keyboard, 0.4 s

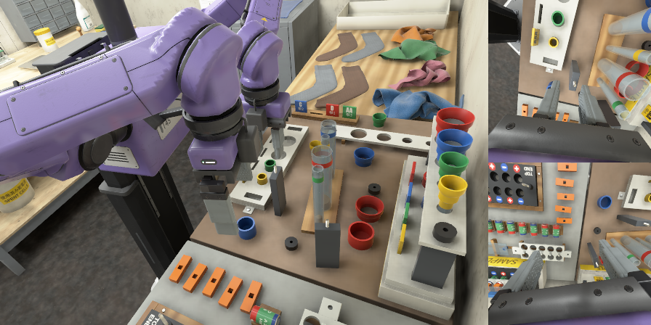R -66 325 323, 0 100 0, 20 0 98, 94. L -14 404 531, -1 100 1, 93 1 -37, 34. Base. Camera 583, -10 63 77, 99 16 0

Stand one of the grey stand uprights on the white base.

L> d3 f16 s4
